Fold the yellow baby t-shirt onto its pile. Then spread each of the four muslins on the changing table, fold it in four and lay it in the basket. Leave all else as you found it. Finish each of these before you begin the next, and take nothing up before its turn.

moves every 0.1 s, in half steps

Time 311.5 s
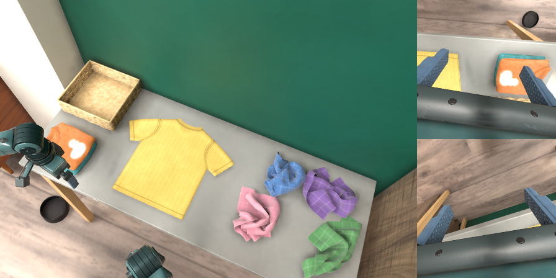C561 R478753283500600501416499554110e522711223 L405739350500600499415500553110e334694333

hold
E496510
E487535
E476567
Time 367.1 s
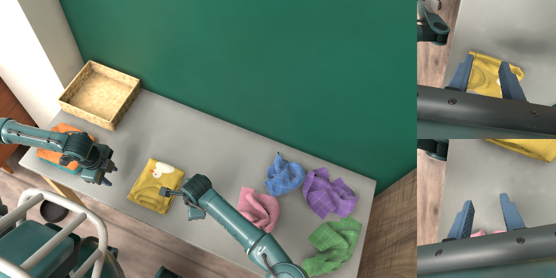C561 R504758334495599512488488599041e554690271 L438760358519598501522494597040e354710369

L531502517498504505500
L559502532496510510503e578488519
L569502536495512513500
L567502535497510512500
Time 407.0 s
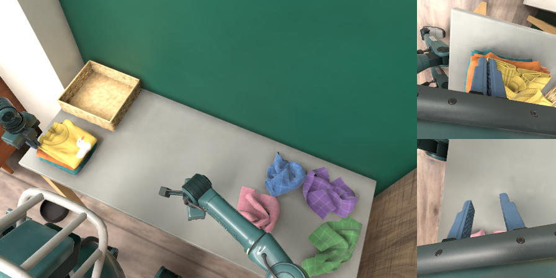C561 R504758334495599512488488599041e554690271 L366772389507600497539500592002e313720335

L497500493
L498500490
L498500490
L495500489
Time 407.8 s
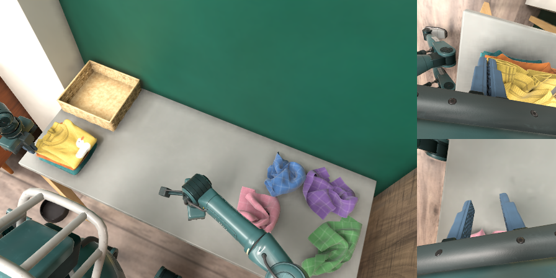C561 R504758334495599512488488599041e554690271 L365772385507600498539500592002e311722332

hold
hold
L498500494
L498502490
L497502488
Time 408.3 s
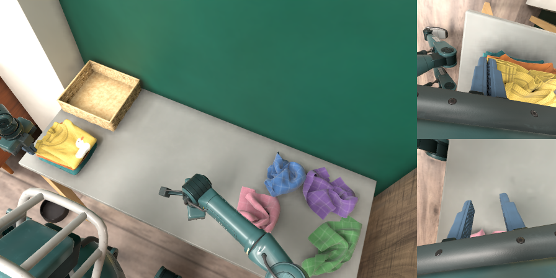C561 R504758334495599512488488599041e554690271 L364772384507600498539500592002e310723331

L495502489
L497502493
hold
hold
hold
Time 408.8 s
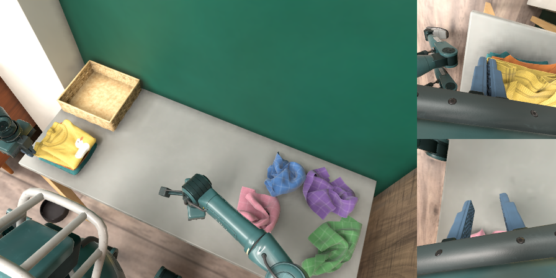C561 R504758334495599512488488599041e554690271 L364773382507600497539500592002e309724329

L500500500500500500507
hold
hold
L498500501500500500497
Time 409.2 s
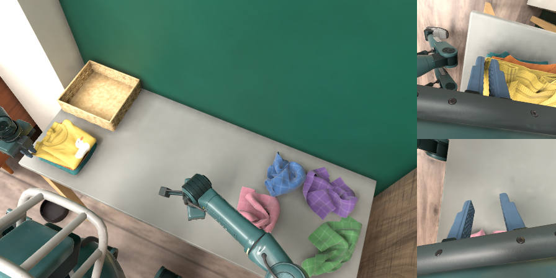C561 R504758334495599512488488599041e554690271 L364773382507600498539500592008e309724329

hold
L500500500500500500505
hold
hold
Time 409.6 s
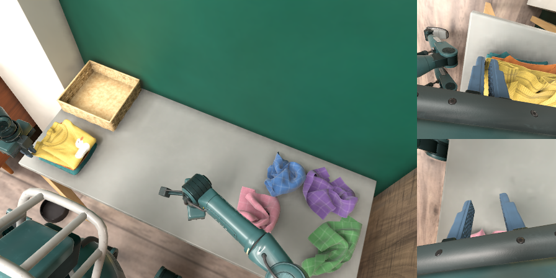C561 R504758334495599512488488599041e554690271 L364773382507600498539500592008e309724329

L500500500500500500506
L498498501
L498496501
L496490502
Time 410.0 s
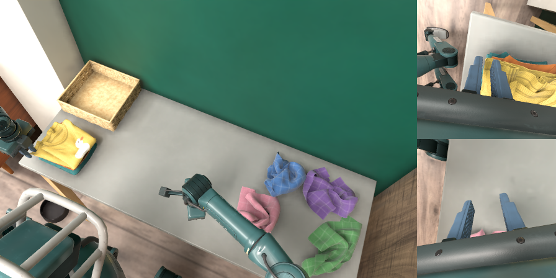C561 R504758334495599512488488599041e554690271 L363772382506600497539500592014e309724329

L493482503500500500504
L492472506
L492466506
L493462505
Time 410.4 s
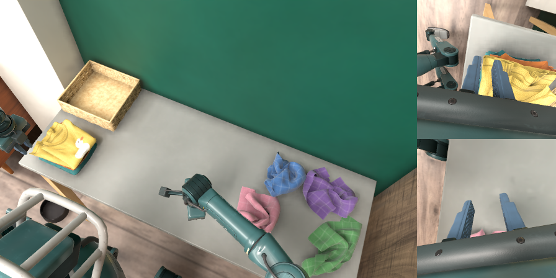C561 R504758334495599512488488599041e554690271 L362766384507600497539500592018e309724329

L500460504500498500504
L512460508499496503500
L528460514500492504500
L547458524502488506500
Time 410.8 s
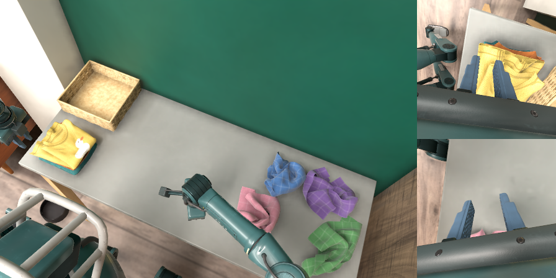C561 R504758334495599512488488599041e554690271 L366757386505600498534500594022e312720334

L564454527502484506504
L577452533503480507500e552432561
L571458531502482506500
L539476516502490504500
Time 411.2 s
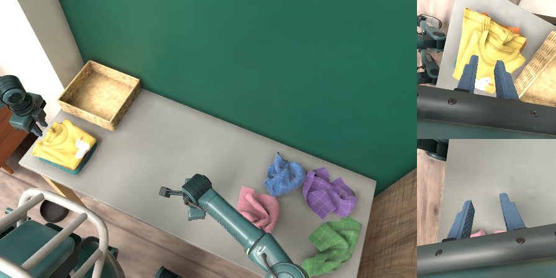C561 R504758334495599512488488599041e554690271 L380748393500600500522500597026e322707346

hold
L500502500
L500500500
R500498500 L500498500
R500490500e499486503 L500488500e497490499
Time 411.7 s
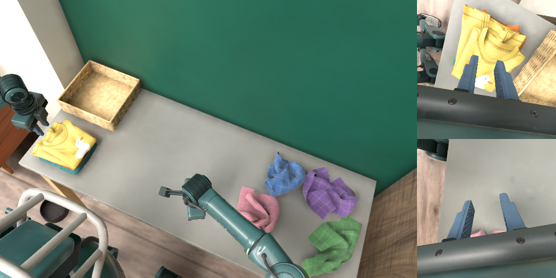C561 R504757334495599512488488599041e554690271 L380747393500600500522500598026e323706347

R500474500e499470503 L500474500e500476500
R500462500e499458503 L500462500e499462498
R500452500e500456500 L500452500e499454498
R500442500e499452498 L500442500e502450499
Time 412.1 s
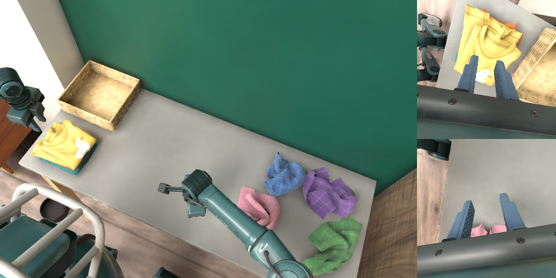C561 R504749334495599512488488599041e554682271 L380739393500600500522500598026e323698347

R500450500e499454498 L500450500e500454500
R500456500e498456501 L500456500e500458500
R500460500e499458503 L500460500e499458498
R500458500e500458500 L500460500e499458498
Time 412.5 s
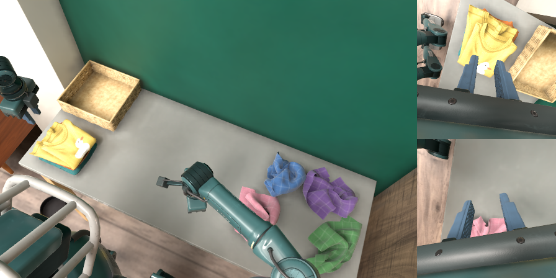C561 R504739334495599512488488599041e554672271 L380729393500600500522500598026e323688347

R500458500e500458500 L500460500e500458500
R500458500e500458500 L500458500e500460500
R500462500e501460502 L500460500e500460500
R500470500e500460504 L500468500e497460499
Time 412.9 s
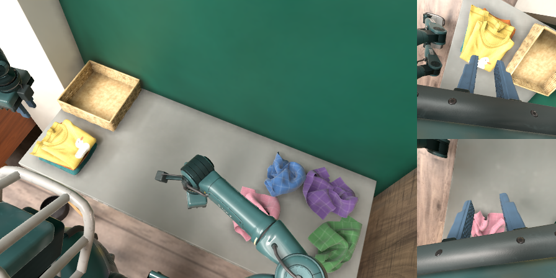C561 R504730334495599512488488599041e554663271 L380720393500600500522500598026e323679347

R500482500e500474504 L500484500e497474499
R500494500
hold
L500498500
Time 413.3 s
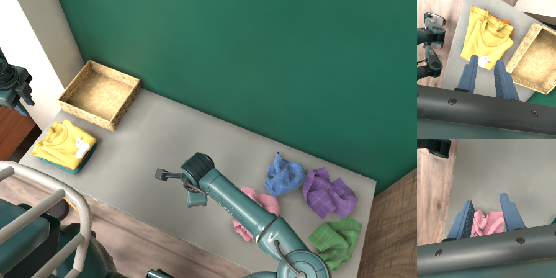C561 R504728334495599512488488599041e554660272 L380718393500600500522500598026e323676347

hold
hold
B501498500
B504494500
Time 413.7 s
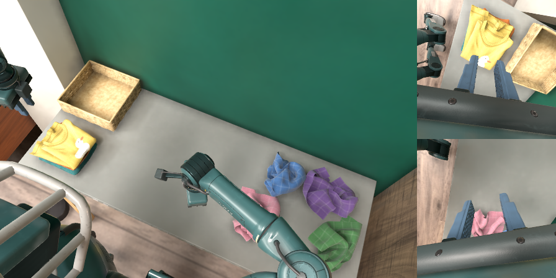C561 R504728334495599512488488599041e554660272 L381718393500600500522500598026e323676347

B508488500
B512481500
B515475500
B518471500
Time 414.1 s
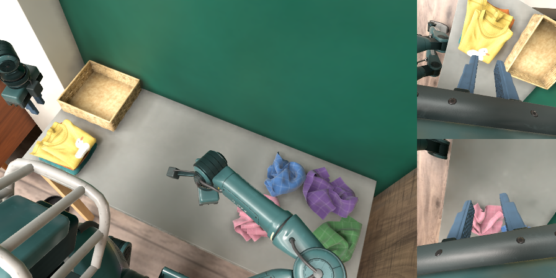C561 R513728336495599512488488599041e563660273 L389718394500600500522500598026e332676349

B520468500
B521466500
B522465500
B521466500
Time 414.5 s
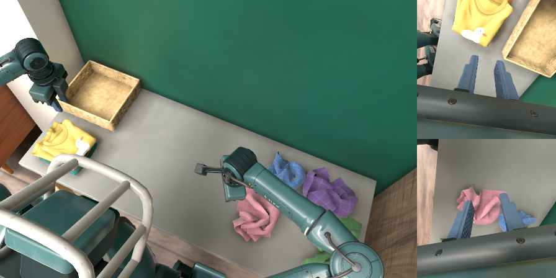C561 R530728339495599512488488599041e580660276 L406718397500600500522500598026e349676351

B519469500
B517473500
B514478500
B511483500
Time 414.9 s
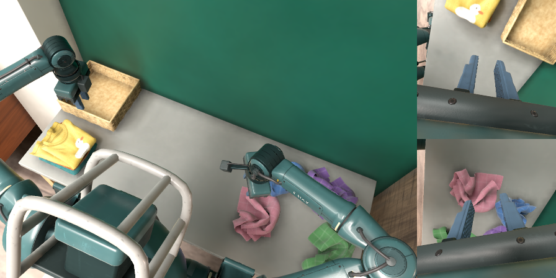C561 R544728341495599512488488599041e594660278 L421718399499600500522500598026e363676354

B507489500
hold
hold
hold
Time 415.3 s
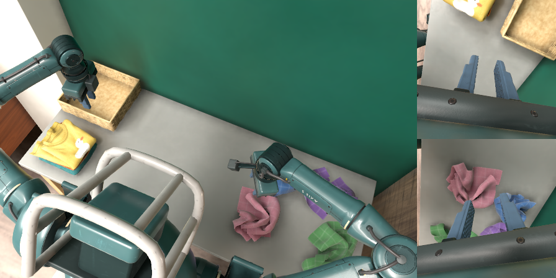C561 R547728341495599512488488599041e597660279 L424718400500600500522500598026e366676354

R497506493500514500497 L530510494500512500500 B500499500
R496514484500528500496 L561520490498524501500
R494516481500534500500 L573524487498528501500
R490516482500534500500 L569524488498526501500
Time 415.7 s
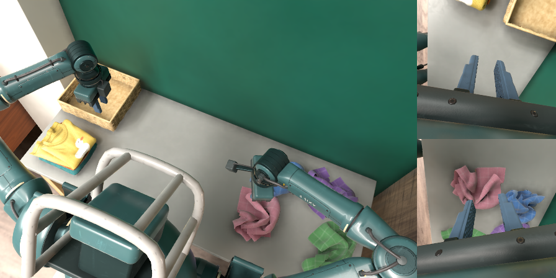C561 R546730339497599512505488599037e597659278 L434721398499600499535501594026e372674359

R490516482500534500500 L569526488497526499500
R492516482500534500496e494490500 L568524487497526499500e545482529
R493516483500534500500e494488502 L567524485497526499500
R491516484500532500500e497490503 L565522485499526498500
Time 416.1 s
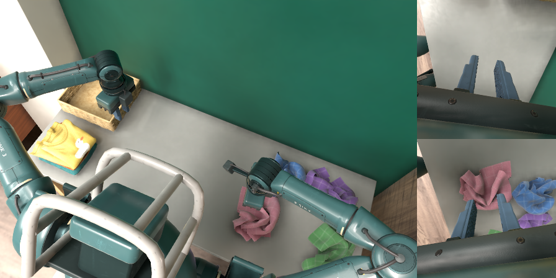C561 R544734335500599513530488595033e596658279 L449726395499600498553503585026e382670366

R493516483503532501500 L564524488497526499500
R494516485503532501497 L564524488497526499500
R494516485503532501500e499510509 L565524485497526499500
R493518488501532502500e506518510 L563524484499524498500
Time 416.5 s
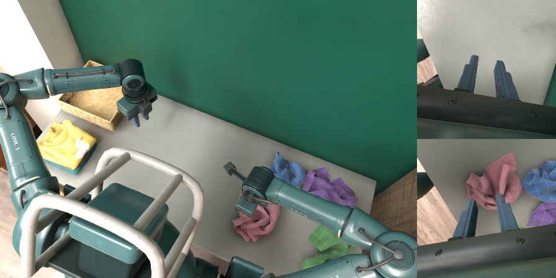C561 R543737332503599514552487584030e596658280 L463732392498600496569504573026e393670372

R493518488501532502500e505514511 L562524483499524498500
R494516490503530501500 L560524483497524499500
R494516492503530501500 L559524481497524499500
R496518491503530501497 L559524481497524499500
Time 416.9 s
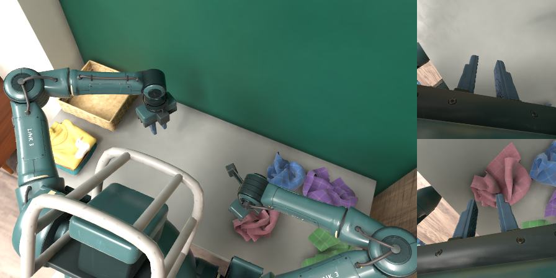C561 R542741329505599514570486570030e596660282 L476737389498600495581505559026e405671377

R497518493503530503500 L558524482497524499500
R495518493503530503500 L557524480499524498500e557506511
R496518495503530503500 L556524479499522498500e555504507
R497516497503528503500 L554524479497522499500
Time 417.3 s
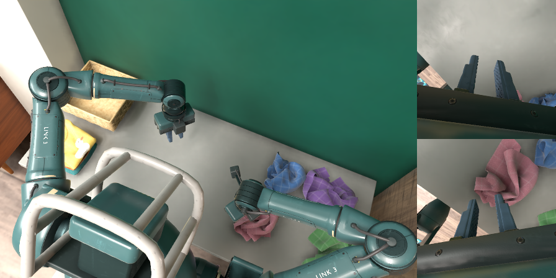C561 R541745328507599515585486551027e596661284 L489742384498600494590505544026e418672379

R497516499504528505500e509526507 L553524478497524499500
R498518501504530505500e510530509 L555522477499524498497
R498520501504532505500 L556522474497524499500
R497518499504534505500 L556522474497526499500
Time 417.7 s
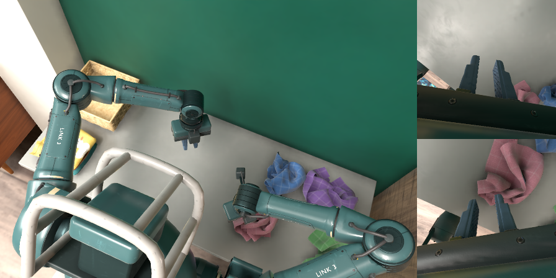C561 R540749328507598517595488530027e597666287 L501747379497600492596505526023e430676380

R497518499504534505500 L556524474497526499500
R497518499506534504500 L558524473497526497500
R496520500506534504500 L557522472497528497500e559518490
R496520502505534507500 L557522472497528497500e557514487
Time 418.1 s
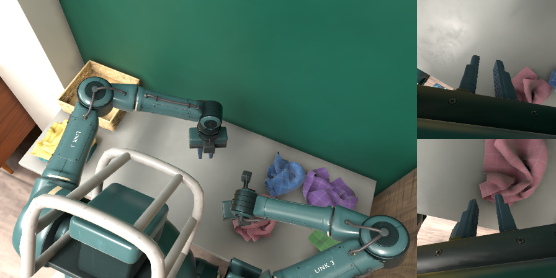C561 R540753328508598519599491505027e597669289 L514752374496599491600504506023e443681379

R496518502505534507500 L556522472497526497500
R498518501505534507500e497510512 L554524473497526499500
R496520500504532505500 L554522473497526499500
R496520502504530505500 L554524473497524497500
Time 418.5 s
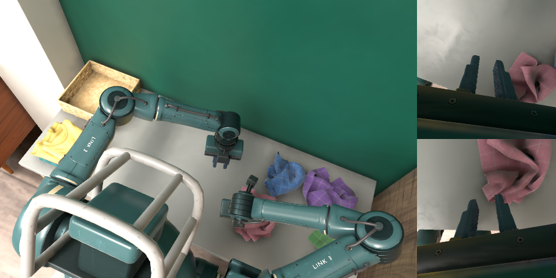C561 R539757328509598520598496479027e597671292 L526757368495599489599504486023e456685375

R496520502504528505500 L550524475498522496500
R498518501504526505500 L546524476498520496500
R497518499504522505500 L543524478497518497500
R496520500504520505500 L541524478497516499500
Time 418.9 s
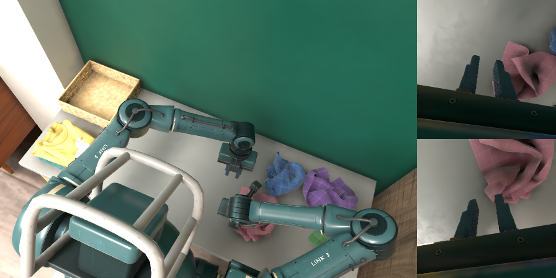C561 R538761328509597521592500460027e597676294 L536763363495599487596501471023e466692370

R496520502503518503500 L537524480499514498500
R498520501503514503500 L532526484499510498500e537516474
R498520501501510502500 L527526487499506498500
R500520500501506502500 L525526487499504498500
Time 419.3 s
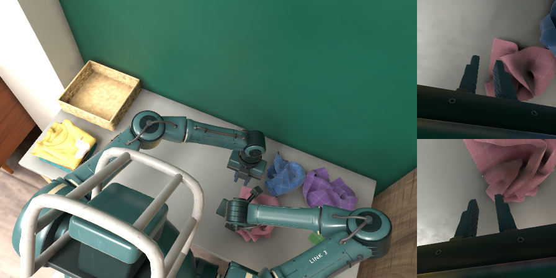C561 R538766329509597522587503450027e597680296 L543768359494599487593500463023e474696364

R498520501 L520528490
R498522501 L517528493
R498522501e502524504 L513530495
R500520500e504528498 L509530496
